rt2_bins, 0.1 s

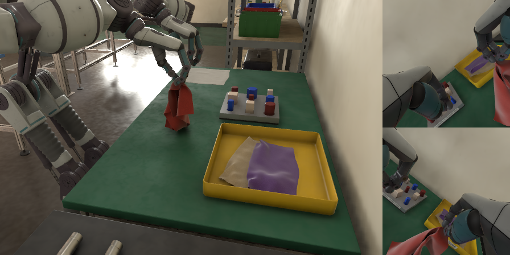R 591 -198 1008, 20 0 -98, 97 14 20, 0, tips 21 66 149, 31 81 154, 6 66 150. L 590 -4 1007, 20 0 -98, -97 14 -20, 0, tips 17 -63 148, 30 -55 151, 6 -67 156. Base. Camera 840 -1034 1303, -20 86 -47, 97 23 0

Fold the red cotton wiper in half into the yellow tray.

0 128 128 128 128 128 128 255 128 128 128 128 128 128 128 128 128 128 128 128 128 128 128 255 128 128 128 128 128 128 128 128 128 128 128 128
